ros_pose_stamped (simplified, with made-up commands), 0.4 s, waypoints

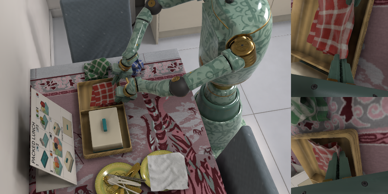R 621 -71 47, 50 8 -86, -87 1 -50, 3. L 621 55 45, 48 -27 -83, -87 0 -50, 2. Base. Camera 675 1277 1629, -10 -61 -79, -98 19 -1
right_pose: {position: {x: 0.6213, y: -0.0708, z: 0.0470}, orientation: {x: -0.688, y: 0.677, z: -0.153, w: 0.212}}
right_gripper: {position: 0.0029}
left_pose: {position: {x: 0.6213, y: 0.0550, z: 0.0448}, orientation: {x: -0.652, y: 0.700, z: -0.276, w: 0.088}}
left_gripper: {position: 0.0024}
base: {forward: 0.0000, left: 0.0000, turn_left: 0.000}

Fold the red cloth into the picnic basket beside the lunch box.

right_pose: {position: {x: 0.6233, y: -0.0712, z: 0.0490}, orientation: {x: -0.687, y: 0.678, z: -0.153, w: 0.210}}
right_gripper: {position: 0.0010}
left_pose: {position: {x: 0.6232, y: 0.0547, z: 0.0488}, orientation: {x: -0.653, y: 0.701, z: -0.274, w: 0.087}}
left_gripper: {position: 0.0010}
base: {forward: 0.0000, left: -0.0002, turn_left: 0.000}
